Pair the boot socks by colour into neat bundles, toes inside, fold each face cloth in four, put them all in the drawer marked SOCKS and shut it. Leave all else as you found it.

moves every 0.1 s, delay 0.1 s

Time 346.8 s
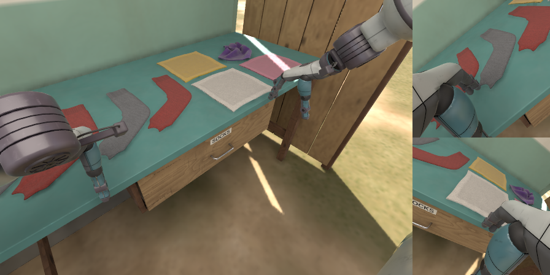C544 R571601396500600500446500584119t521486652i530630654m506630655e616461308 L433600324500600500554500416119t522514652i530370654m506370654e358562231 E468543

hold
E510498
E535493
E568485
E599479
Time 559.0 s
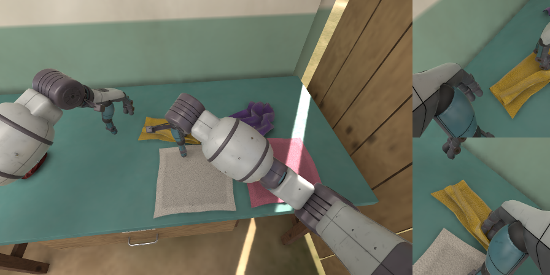C552 R474655363503599488480512597082t522507654i530609655m505609654e575634293 L421638378500600500470500405081t521492653i529391655m506391655e359606255 E494552

R490500498
R491500498
R492500499
R494501499
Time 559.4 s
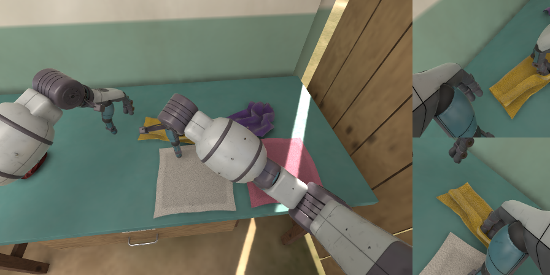C552 R471655362503599488480512597082t522507654i530609655m505609654e572634293 L421638378500600500470500405081t521492653i529391655m506391655e359606255 E494552

R497500500
R499500500
hold
hold
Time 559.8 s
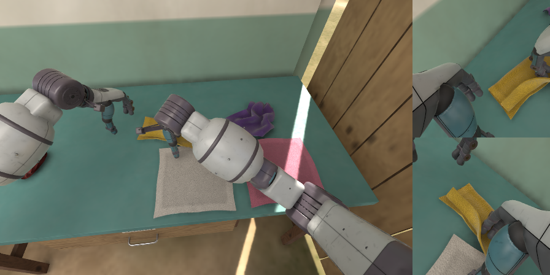C552 R469655362503599488480512597082t522507654i530609655m505609654e571635294 L421638378500600500470500405081t521492653i529391655m506391655e359606255 E494552

hold
hold
hold
R500499500t500499500 L499500500
R501496501501498501500t500502500i500496500m501496500 L498499499
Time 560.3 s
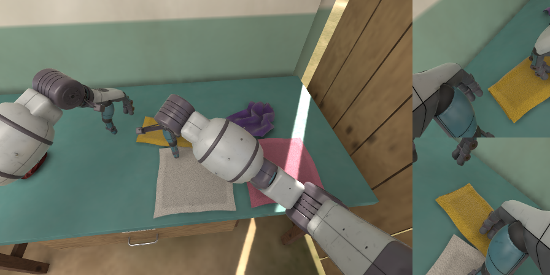C552 R469655362503599488480512597082t522507654i530609655m505609654e571635294 L421638378500600500470500405081t521492653i529391655m506391655e359606255 E494552

R502491502502495501500t500506500i500493500m501493500 L496498497
R504484504503492501500t500510500i500490500m500490500 L493497495
R505480505504490501500t500510500i500489500m500489500 L490496494
R506482506504488501500t500510500i500489500m500489500 L489496495
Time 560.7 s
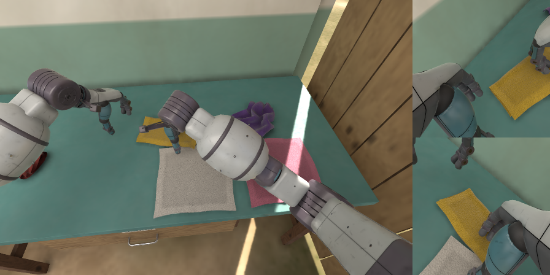C552 R470650364502600492472509596067t522514654i530600655m506600654e573633295 L418637376500600500470500405081t521492653i529391655m506391655e357605254 E494552

R507489506503488502500t500509500i500489500m500489500 L489496495
R507494507502488502500t500509500i500495500m500495500 L489496496500499500500
R507497507501488501500t500510500i500495500m500495500e517490506 L489496496
R506497507500487500500t500501500m500499500 L490496496500499500500
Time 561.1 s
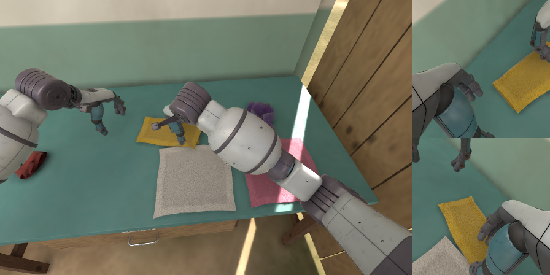C552 R473645367502600497455504589044t522525654i530589655m506589654e580630297 L414635374500600500471500404081t521492653i529391655m506391655e354603251 E494552

R506498507500487501500t500506499i500492499m500495500 L489496496
R506498506500487501500t499502500i500498500m500498500 L489497496500499499500
R507499507500488501500t500504499i500498500m500499500 L489497496500498499500
R507498507500488501500t500501500i500502500 L489496496
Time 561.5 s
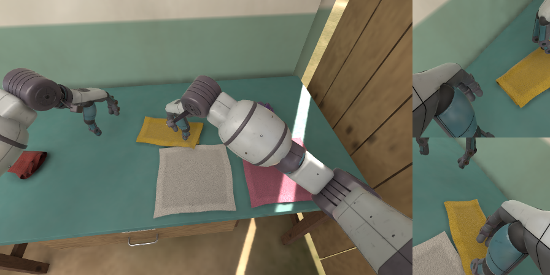C552 R476644369502600497439503579035t521530653i530584654m506585654e587626299 L409634372501600500472500404081t521492653i529391655m506391655e352601248 E494552

R507499507500487501500 L489496496499499501500
R507498507500487501500 L489497496499499501500
R507499507500488501500 L489497497500499500500
R506499507500488501500 L489497497
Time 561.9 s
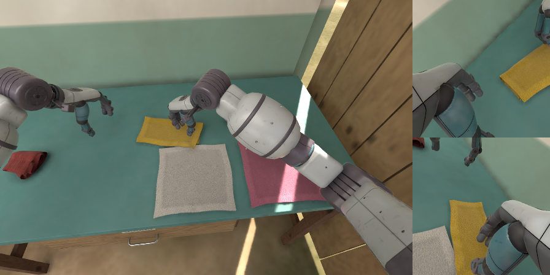C552 R478644372501600498425502566035t522531653i530585654m506586654e591622301 L405632371500600500474500403081t521492653i529391655m506391655e349599245 E494552

R507499507500488500500 L488496496500498500500
R507499507500487500500 L488497496
R507499507500487501500 L489497497500499500500
R507499507500488501500 L489498498500499500500e494491494
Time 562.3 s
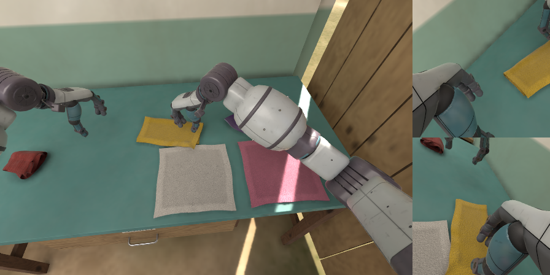C552 R481644375501600499414502551035t522531653i530585654m506586654e595618303 L400631369500600500476500403081t521492653i529391655m506391655e347597242 E494552

R507499507500488501500 L489497498e494491494
R507500507500487500500 L488497497500499500500
R507501507500487500500 L488498497
R507499507500488501500 L488497498500498500500
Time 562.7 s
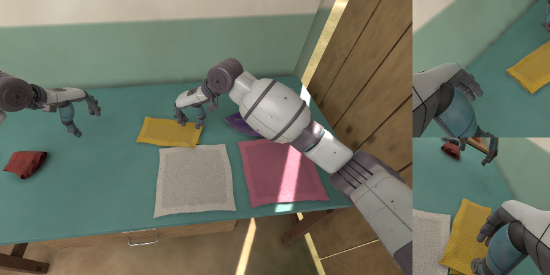C552 R484644379501600499405501531035t522531653i530585654m506586654e596614306 L394630368500600500477500403081t521492653i529391655m506391655e344593239 E494552

R507499507500488501500 L489497498
R506500506500489500500 L491498498500499500500
R505499505500491500500 L492499499500499500500
R504500504500493500500 L493500500
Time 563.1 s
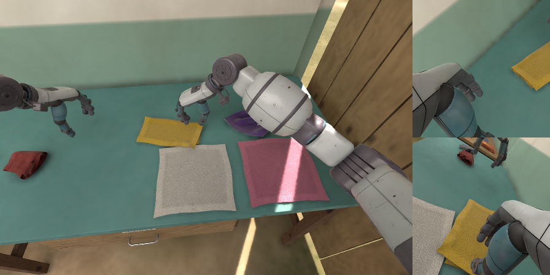C552 R487643381500600500401500516035t522531653i530585654m506586654e596611308 L390629368500600500479500402081t521492653i529391655m506391655e343591237 E494552

R503501502500495500500 L495500500
R501501501 L498499500
hold
hold
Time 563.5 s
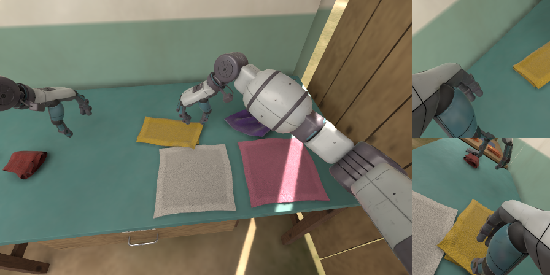C552 R488643382500600500401500511035t522531653i530585654m506586654e596611309 L389628367500600500480500402081t521492653i529391655m506391655e343591237 E494552

hold
R499503499t500501500m500499500
R498507499t500503500i500499500
R497513498t500501500i500500501
R496517498500500501500
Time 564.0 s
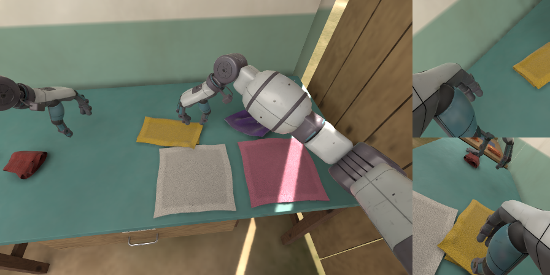C552 R487645382500600500401500511034t522531653i530585654m506585654e596611309 L389628368500600500480500402081t521492653i529391655m506391655e343591237 E494552

R495519498
R495519498501500501500i500499500
R496516498
R497514497
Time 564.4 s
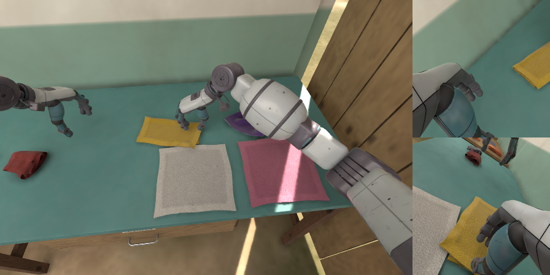C552 R485653381498600500401498511033t522532653i530585655m506585654e594616306 L389628368500600500480500402081t521492653i529391655m506391655e343591237 E494552

R497509499
R498507499
R499504500
hold
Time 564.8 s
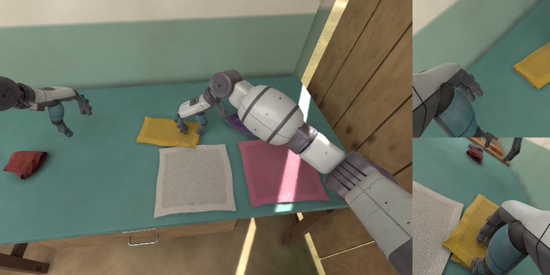C552 R484657380498600500401498511033t522532653i530585655m506585654e593617305 L389628368500600500480500402081t521492653i529391655m506391655e343591237 E494552

hold
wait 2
R500502500
R500503500
R500504500
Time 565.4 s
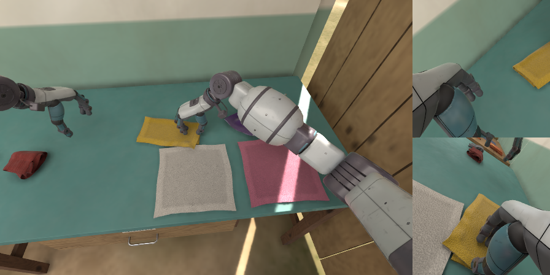C552 R484658380498600500401498511033t522532653i530585655m506585654e593617305 L389628368500600500480500402081t521492653i529391655m506391655e343591237 E494552

R500503500
R500504500t500499500
Ri500500499
R500503500
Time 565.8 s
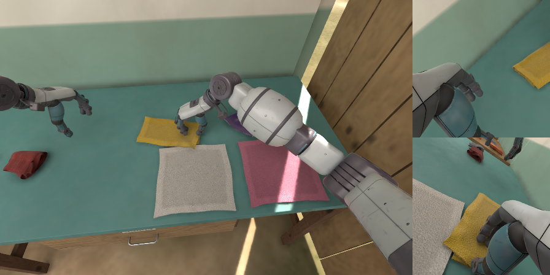C552 R484659380498600500401498511033t522532653i530584655m506585654e593617305 L389628368500600500480500402081t521492653i529391655m506391655e343591237 E494552

R500503500t499499500
hold
R500503500i501501500
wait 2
Ri500500501
Ri500502500
Rt500504500i500499500m500499500
Rt500506499i500498500m500498500
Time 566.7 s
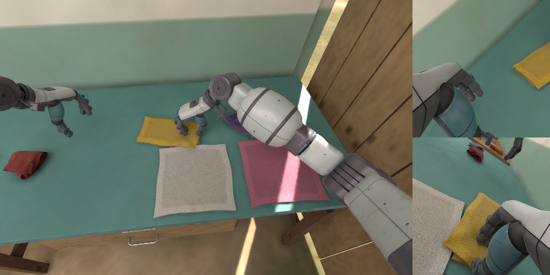C552 R484659380498600500401498511033t521532653i530585654m506585654e593617305 L389628368500600500480500402081t521492653i529391655m506391655e343591237 E494552

R500503500t501510498i500495499m500497499
R499503500t501516496i500491498m500494498
R498504500t501515496i499490497m500494498
R497503500t501511497
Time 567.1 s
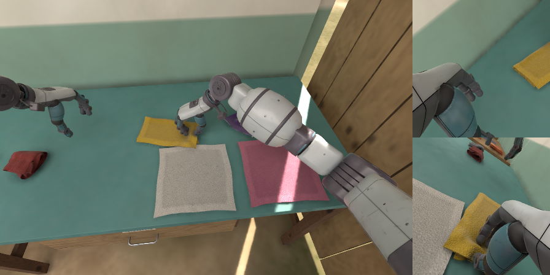C552 R483659380498600500401498511012t522546650i530577652m506579652e593617305 L389628368500600500480500402081t521492653i529391655m506391655e343591237 E494552

R498502500t501507498i500494499m500497500
R498502500
R498503501m500497501
R497503500t501507498i500495499m500497500
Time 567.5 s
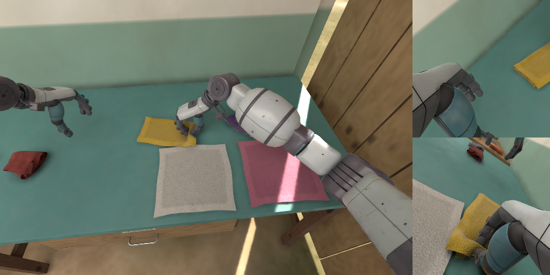C552 R482660381498600500401498511007t523548650i530574652m506576652e592618305 L389628368500600500480500402081t521492653i529391655m506391655e343591237 E494552

R497503500m500497500
R497503500t500508498i500495499m500497500
R497503500i500495499
R497503500t500509498i500494499
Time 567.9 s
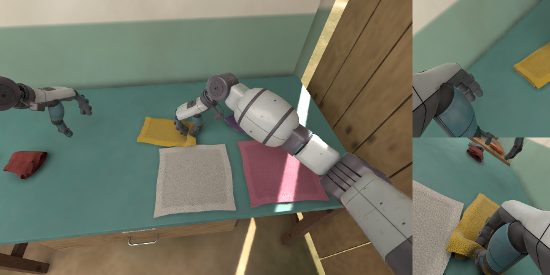C552 R481659381498600501401498511006t523548650i530573652m506573653e591618306 L389628368500600500480500402081t521492653i529391655m506391655e343591237 E494552

R497503500t501510497m500498499
R497503501i500494498m500497499
R497503501t501511497i500493498
hold
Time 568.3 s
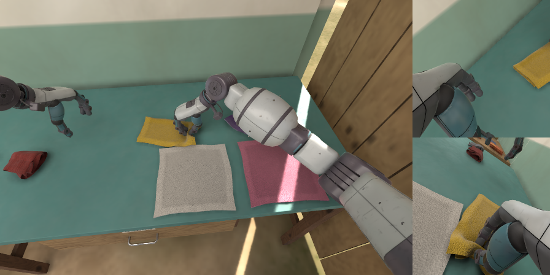C552 R480659381498600500401498511005t523548651i530572653m506573653e590618306 L389628368500600500480500402081t521492653i529391655m506391655e343591237 E494552

hold
Rt500511496m500496499
Rt500512496
R499503500i499492497
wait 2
Rt501512496
R499501500
R499498500
R498493500
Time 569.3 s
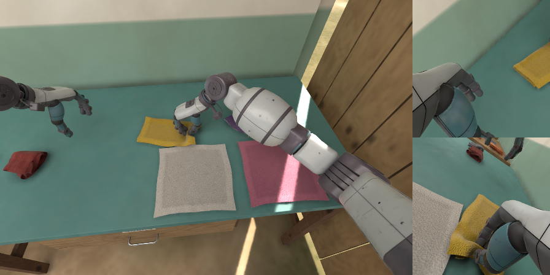C552 R480659381498600500401498511004t522548651i529573653m506573653e590617306 L389628368500600500480500402081t521492653i529391655m506391655e343591237 E494552

R496486501m500496499
R494483501
R494483500
R493486500
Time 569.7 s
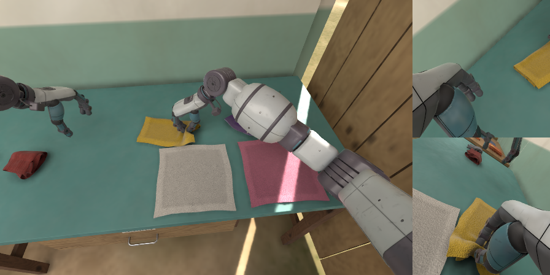C552 R479653381498600501401498511004t522549651i529573653m506572653e589616308 L389628368500600500480500402081t521492653i529391655m506391655e343591237 E494552

R492487501
R491489501
R490489501
R488489501
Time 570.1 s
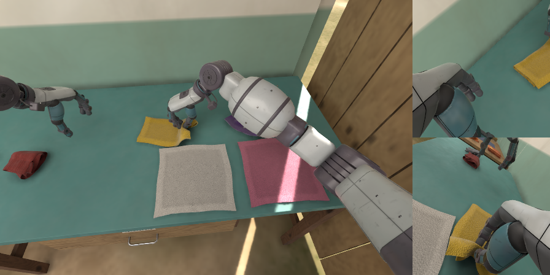C552 R475648381498600500401498511004t522549651i529573653m506572654e586614311 L389628368500600500480500402081t521492653i529391655m506391655e343591237 E494552

R486490502
R484491502
R484492502
R484494502
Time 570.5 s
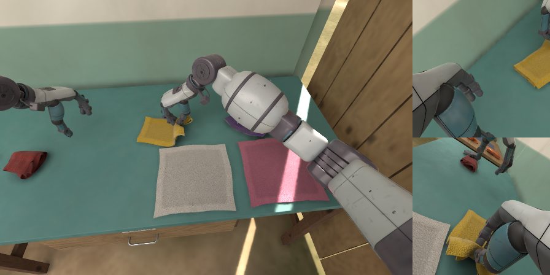C552 R470644382498600500401498511004t522549651i529573653m506572654e582613313 L389628368500600500480500402081t521492653i529391655m506391655e343591237 E494552

R484497502
R484499502
R483500502
R482502502
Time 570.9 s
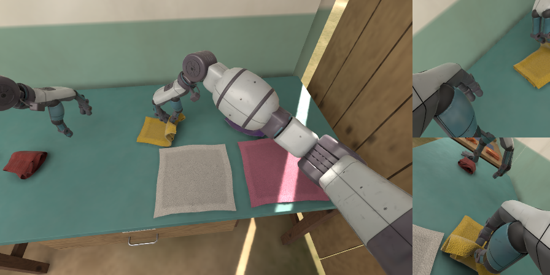C552 R462642383498600500401498511004t522549651i529573653m506572654e575612316 L389628368500600500480500402081t521492653i529391655m506391655e343591237 E494552

R482504502
R483505501
R484505501
R485506502
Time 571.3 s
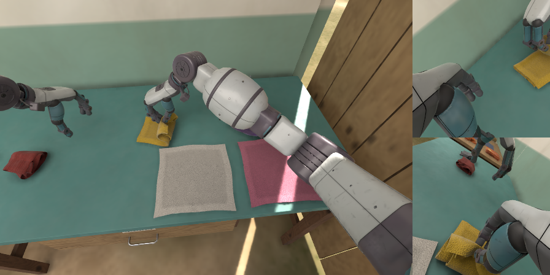C552 R455644383498600500401498511004t522549651i529573653m506572654e569612317 L389628367500600500480500402081t521492653i529391655m506391655e343591237 E494552

R488507502
R490509501
R491512501
R493514501
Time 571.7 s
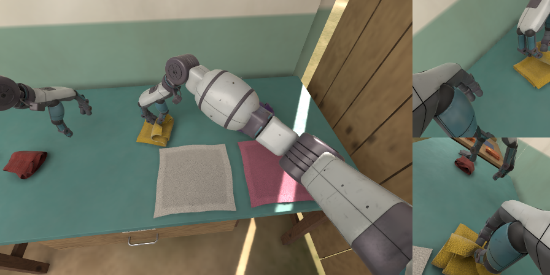C552 R449647384498600500401498511004t522549651i529573653m506572654e564612317 L389628368500600500480500402081t521492653i529391655m506391655e343591237 E494552

R494514501
R496512500
R497508499
R499505500
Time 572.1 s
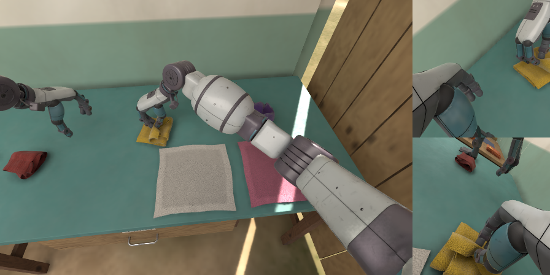C552 R447652384498600500401498511004t522549651i529573653m506572654e562614316 L389628367500600500480500402081t521492653i529391655m506391655e343591237 E494552

hold
hold
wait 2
R497500500t501508497i500494498m500498499
R495499500t500495500i501504500m500507500
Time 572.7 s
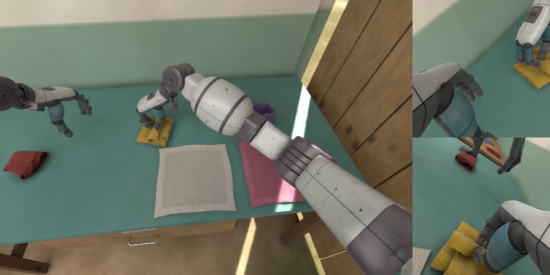C552 R447654384498600500401498511004t522549651i529573653m506572654e562614316 L389628368500600500480500402081t521492653i529391655m506391655e343591237 E494552

R493499501t499480502i501516501m500516501
R493500501t499475502i501519501m500516500
R493500501t499478502i500516501m500515501
R493499501t500489500
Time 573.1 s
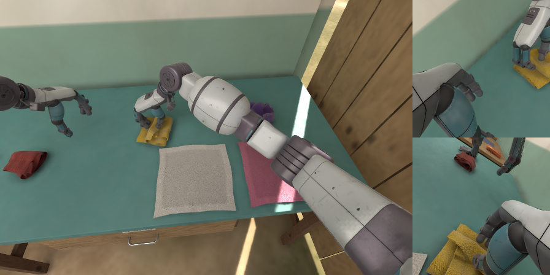C552 R444653385498600500401498511039t521529653i530589654m506587654e559614317 L389628367500600500480500402081t521492653i529391655m506391655e343591237 E494552

R493499501t500497500i500502500
R494500500m500501500
R494499500
R494499501
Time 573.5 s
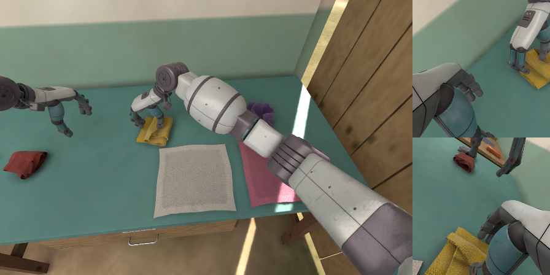C552 R441653385498600500401498511050t521523653i530593654m506593655e557613317 L389628367500600500480500402081t521492653i529391655m506391655e343591237 E494552

R493499501
R493500501
R493499501
R494499501
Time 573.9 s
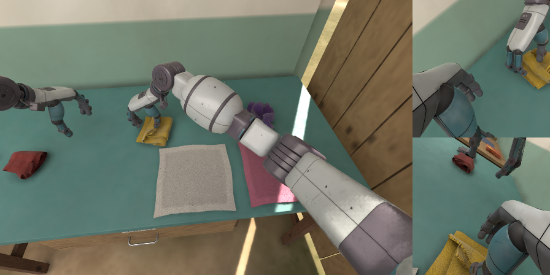C552 R438653385498600500401498511050t521523653i530593654m506593655e554612318 L389628368500600500480500402081t521492653i529391655m506391655e343591237 E494552

hold
R499500500
hold
hold
hold
